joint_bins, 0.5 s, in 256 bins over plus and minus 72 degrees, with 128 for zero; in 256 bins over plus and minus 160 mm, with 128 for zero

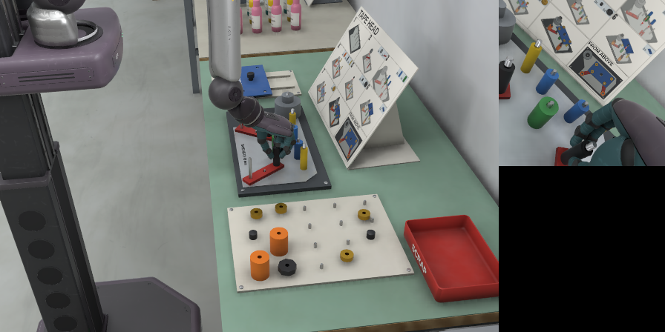R joints -10 75 -18 110 -25 -49 23, 493 -1 54, 4 2 -100, 97 23 5, 9, tips 15 34 124, 24 59 125, 6 58 125, -10 43 56, -22 42 51. Torso joints 907. Base. Camera 330 -1174 845, 7 82 -57, 99 -11 -3

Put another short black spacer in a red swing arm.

128 123 127 131 126 129 129 100 128 108 130 128 145 129 128 146 129 128 126 131 127 128 130 128 128 128 128
